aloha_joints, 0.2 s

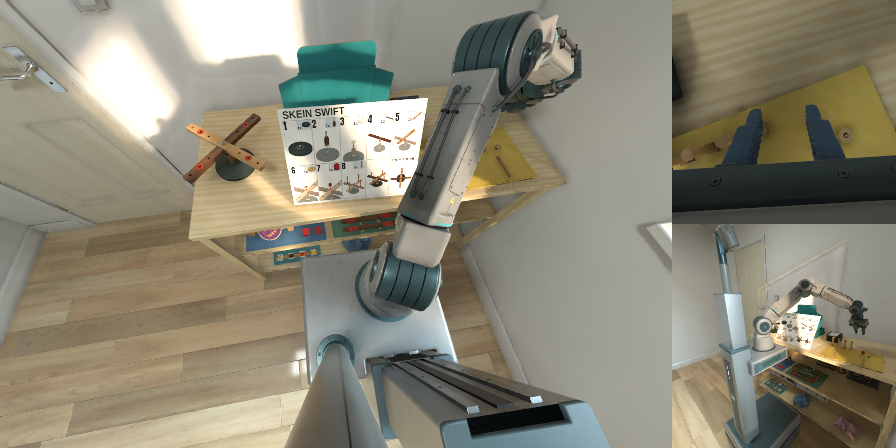R joints 24 49 -41 79 69 51 103, 582 -475 168, 53 -12 -84, -21 -98 0, 39. Torso joints 498. Base. Head -7 65. Camera -16 143 687, 41 -5 -91, -12 -99 0
[0.418, 0.853, -0.719, 1.373, 1.204, 0.896, 1.797, 0.36, 0.498, 0.000, 0.000, 0.000, -0.122, 1.140]

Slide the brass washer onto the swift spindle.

[0.516, 0.958, -0.703, 1.316, 1.300, 0.880, 1.726, 0.36, 0.498, 0.000, 0.000, 0.000, -0.122, 1.139]
